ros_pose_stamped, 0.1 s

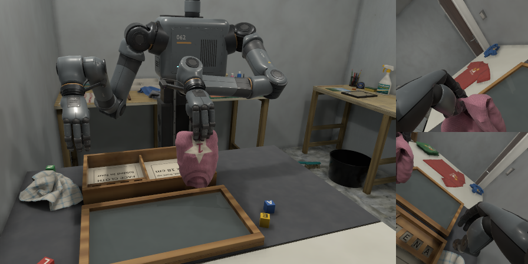R 437 -438 198, -1 1 -100, 100 0 -1, 30, tips 17 24 124, 26 70 125, 6 70 125, -15 70 121. L 546 -132 236, 28 -1 -96, -96 0 -28, 0, tips 13 -38 123, 24 -52 125, 6 -54 126, -13 -48 121. Base. Camera 1278 -391 541, -88 31 -36, 32 95 4
right_pose: {position: {x: 0.4367, y: -0.4382, z: 0.1981}, orientation: {x: -0.706, y: -0.709, z: 0.001, w: 0.005}}
right_gripper: {position: 0.0302}
right_thumb: {thumb_x: 0.0170, thumb_y: 0.0236, thumb_z: 0.1237}
right_index: {index_x: 0.0256, index_y: 0.0704, index_z: 0.1249}
right_middle: {middle_x: 0.0056, middle_y: 0.0703, middle_z: 0.1249}
right_ring: {ring_x: -0.0147, ring_y: 0.0701, ring_z: 0.1209}
left_pose: {position: {x: 0.5463, y: -0.1315, z: 0.2361}, orientation: {x: -0.698, y: 0.702, z: -0.106, w: 0.097}}
left_gripper: {position: 0.0000}
left_thumb: {thumb_x: 0.0126, thumb_y: -0.0376, thumb_z: 0.1234}
left_index: {index_x: 0.0239, index_y: -0.0515, index_z: 0.1248}
left_middle: {middle_x: 0.0056, middle_y: -0.0545, middle_z: 0.1258}
left_ring: {ring_x: -0.0127, ring_y: -0.0482, ring_z: 0.1208}
base: {forward: 0.0000, left: 0.0000, turn_left: 0.000}

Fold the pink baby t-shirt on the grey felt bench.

right_pose: {position: {x: 0.4367, y: -0.4380, z: 0.1982}, orientation: {x: -0.706, y: -0.709, z: 0.001, w: 0.004}}
right_thumb: {thumb_x: 0.0169, thumb_y: 0.0233, thumb_z: 0.1240}
right_index: {index_x: 0.0257, index_y: 0.0706, index_z: 0.1246}
right_middle: {middle_x: 0.0056, middle_y: 0.0700, middle_z: 0.1248}
right_ring: {ring_x: -0.0143, ring_y: 0.0702, ring_z: 0.1208}
left_pose: {position: {x: 0.5382, y: -0.1166, z: 0.2497}, orientation: {x: -0.703, y: 0.706, z: -0.067, w: 0.058}}
left_thumb: {thumb_x: 0.0203, thumb_y: -0.0664, thumb_z: 0.1107}
left_index: {index_x: 0.0229, index_y: -0.0351, index_z: 0.1172}
left_middle: {middle_x: 0.0056, middle_y: -0.0437, middle_z: 0.1204}
left_ring: {ring_x: -0.0122, ring_y: -0.0487, ring_z: 0.1205}
